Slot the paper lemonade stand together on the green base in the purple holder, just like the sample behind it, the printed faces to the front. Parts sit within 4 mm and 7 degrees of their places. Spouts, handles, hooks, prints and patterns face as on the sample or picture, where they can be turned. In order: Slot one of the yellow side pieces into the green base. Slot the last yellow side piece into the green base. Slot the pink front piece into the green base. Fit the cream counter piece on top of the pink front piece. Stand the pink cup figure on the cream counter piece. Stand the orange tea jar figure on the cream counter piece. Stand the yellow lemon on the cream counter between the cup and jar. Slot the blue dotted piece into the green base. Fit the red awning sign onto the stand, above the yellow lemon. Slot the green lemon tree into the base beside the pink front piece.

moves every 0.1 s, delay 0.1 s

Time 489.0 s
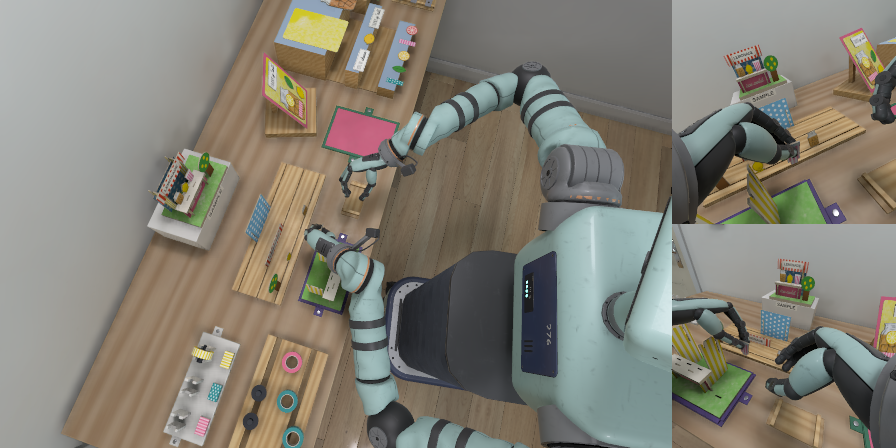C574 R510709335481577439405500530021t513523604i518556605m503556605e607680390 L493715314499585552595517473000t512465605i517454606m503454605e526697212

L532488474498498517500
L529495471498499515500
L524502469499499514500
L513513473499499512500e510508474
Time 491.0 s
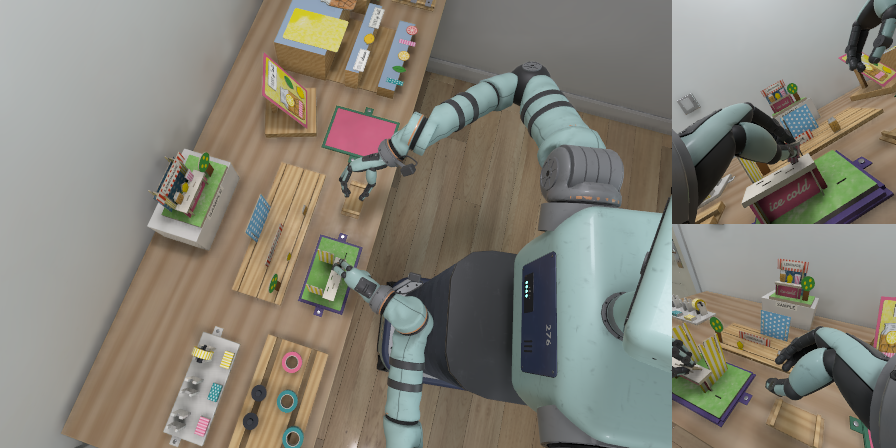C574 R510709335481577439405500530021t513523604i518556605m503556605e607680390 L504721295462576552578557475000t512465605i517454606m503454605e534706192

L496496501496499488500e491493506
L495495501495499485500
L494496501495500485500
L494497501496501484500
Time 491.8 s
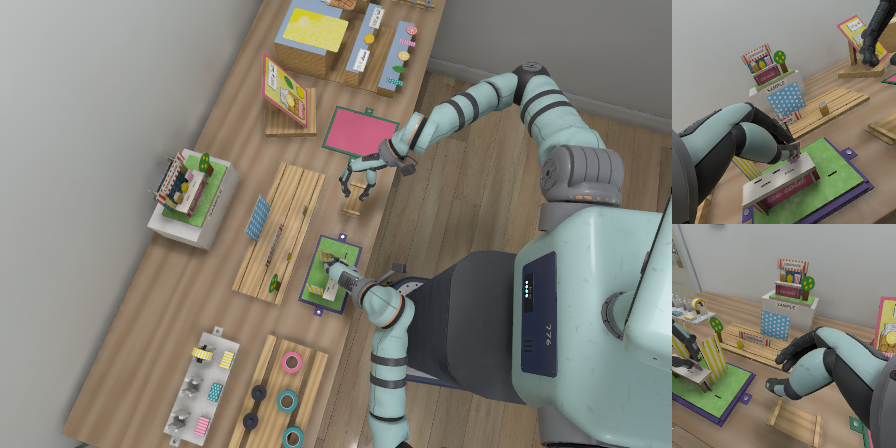C574 R510709335481577439405500530021t513523604i518556605m503556605e607680390 L501720296495589545594520471000t512465605i517454606m503454605e528700196

L497499497504500493500
L499499496507500496500
L499500495509500497500
L499501495510500498500
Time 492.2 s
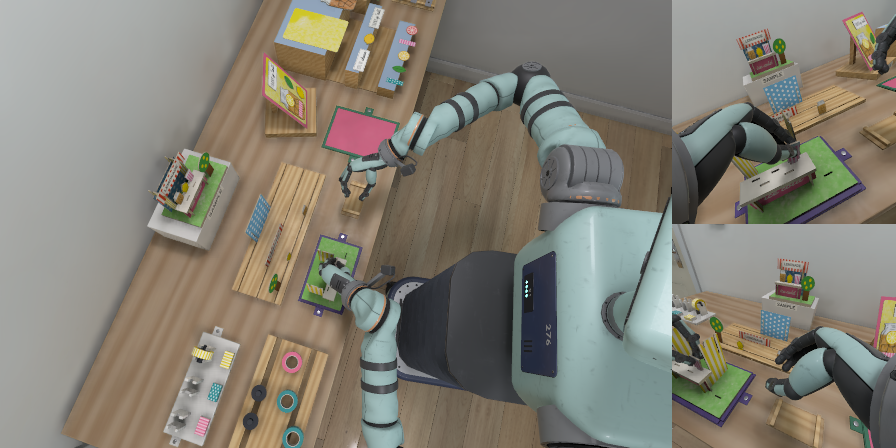C574 R510709335481577439405500530021t513523604i518556605m503556605e607680390 L500720296506586551595510471000t512465605i517454606m503454605e527698193

L500501495509500499500
L501501496505500499500
hold
L501499500501500500500
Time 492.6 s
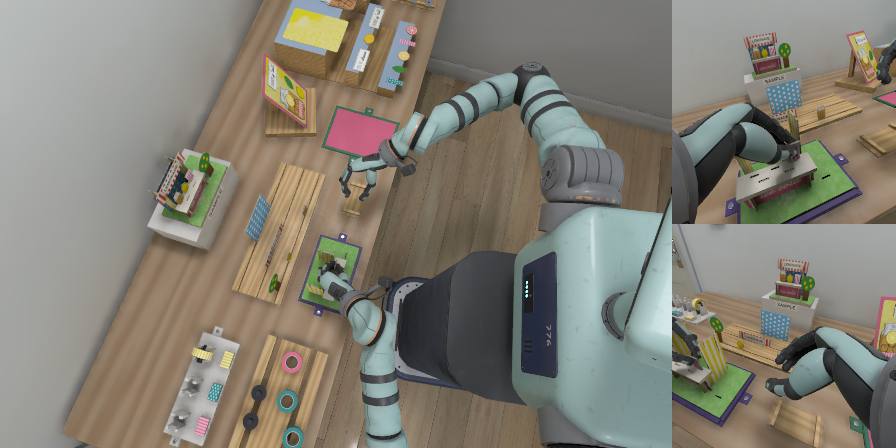C574 R510709335481577439405500530021t513523604i518556605m503556605e607680390 L499721294509579560596511473000t512465605i517454606m503454605e530701189

hold
hold
hold
hold
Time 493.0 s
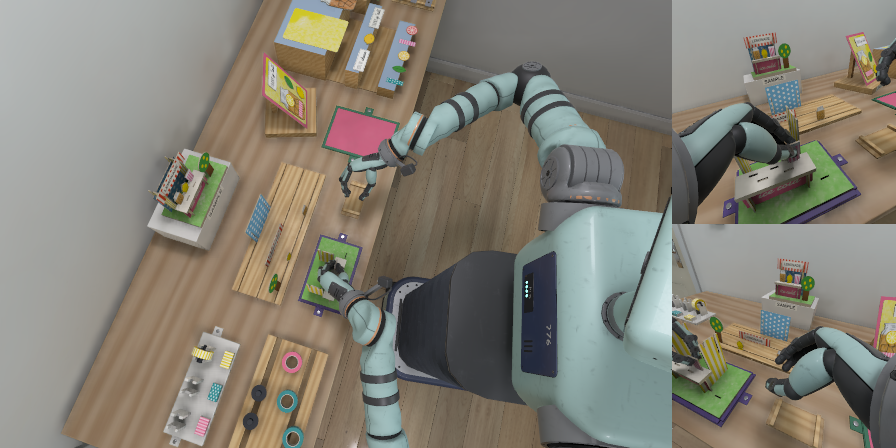C574 R510709335481577439405500530021t513523604i518556605m503556605e607680390 L499721295509579561596511473000t512465605i517454606m503454605e530701189

hold
L500499499
hold
L501499499
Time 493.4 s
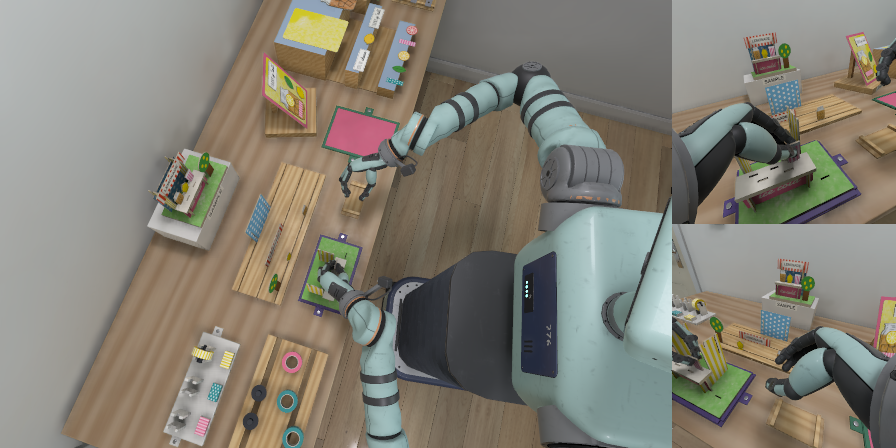C574 R510709335481577439405500530021t513523604i518556605m503556605e607680390 L499721295509579561596511473000t512465605i517454606m503454605e530701189

L501499498501500500500
Lt500497499i500503499
L501499499t500499500i500501500m500501500
Lt500501500i500499500m500499500
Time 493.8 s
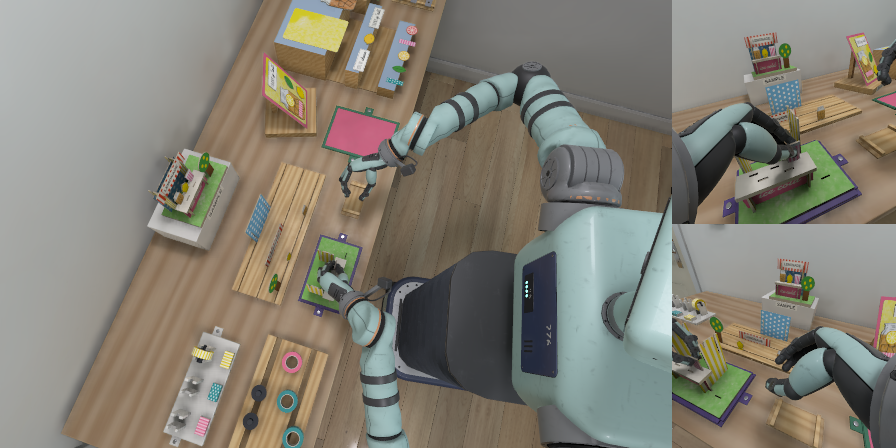C574 R510709335481577439405500530021t513523604i518556605m503556605e607680390 L499721294509578561596511473000t512465605i517454606m503454605e530701188

Lt500501500i500498500m500498500
Lt500502500i500498500m500497500
Lt500502500i500497500m500497500
Lt500507500i500495500m500495500
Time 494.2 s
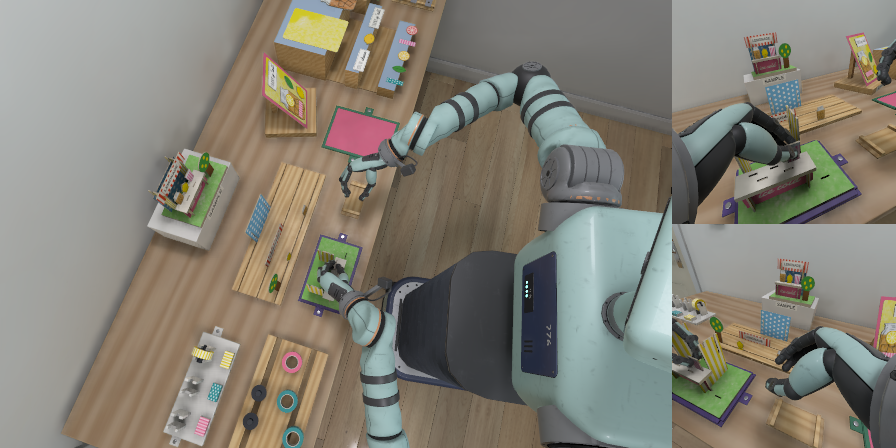C574 R510709335481577439405500530021t513523604i518556605m503556605e607680390 L499721295509578562596511473002t512467605i517452606m503452605e531701188

Lt500507500i500495500m500495500
Lm500497500
hold
hold
